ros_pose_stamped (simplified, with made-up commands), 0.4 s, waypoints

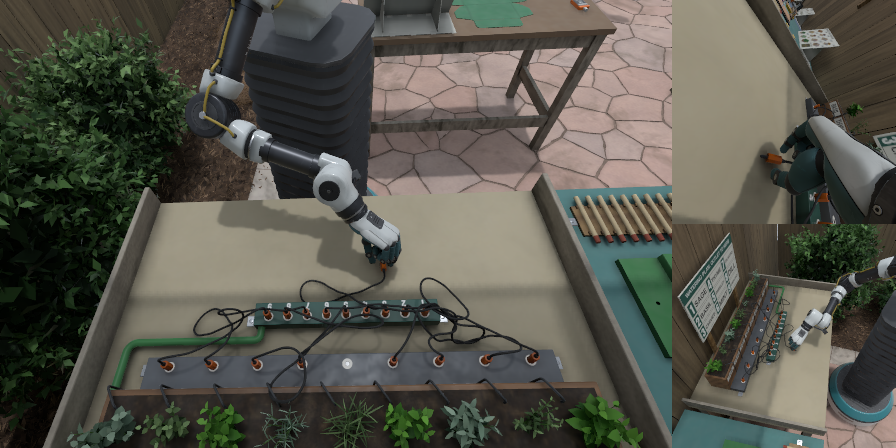R 397 -489 34, 16 -32 -93, 98 14 12, 15, tips 15 26 125, 15 68 125, 7 44 74, -9 40 66, -21 39 59. Base. Camera 490 -871 758, -27 50 -83, 91 42 -4
pose: {position: {x: 0.3971, y: -0.4891, z: 0.0343}, orientation: {x: 0.651, y: 0.736, z: -0.068, w: 0.172}}
gripper: {position: 0.0148}
thumb: {thumb_x: 0.0151, thumb_y: 0.0260, thumb_z: 0.1246}
index: {index_x: 0.0155, index_y: 0.0676, index_z: 0.1253}
middle: {middle_x: 0.0066, middle_y: 0.0439, middle_z: 0.0744}
ring: {ring_x: -0.0094, ring_y: 0.0401, ring_z: 0.0658}
little: {little_x: -0.0210, little_y: 0.0392, little_z: 0.0594}
base: {forward: 0.0000, left: 0.0000, turn_left: 0.000}

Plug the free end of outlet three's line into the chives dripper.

pose: {position: {x: 0.4070, y: -0.4938, z: 0.0295}, orientation: {x: 0.579, y: 0.814, z: 0.024, w: -0.024}}
gripper: {position: 0.0150}
thumb: {thumb_x: 0.0152, thumb_y: 0.0259, thumb_z: 0.1239}
index: {index_x: 0.0154, index_y: 0.0675, index_z: 0.1253}
middle: {middle_x: 0.0066, middle_y: 0.0440, middle_z: 0.0738}
ring: {ring_x: -0.0095, ring_y: 0.0400, ring_z: 0.0656}
little: {little_x: -0.0216, little_y: 0.0395, little_z: 0.0588}
base: {forward: -0.0001, left: -0.0001, turn_left: 0.000}
